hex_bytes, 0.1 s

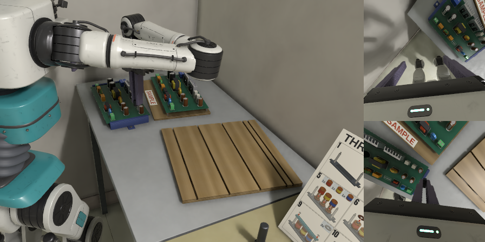R -137 545 978, 0 100 -1, 72 -1 -69, 11. L -433 467 1078, -1 100 0, 97 1 -23, 128. Base. Camera 643, 2 54 84, 100 -3 0

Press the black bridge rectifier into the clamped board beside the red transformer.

80A6E98037FE7F75F0FFF800800800800800800000800800800
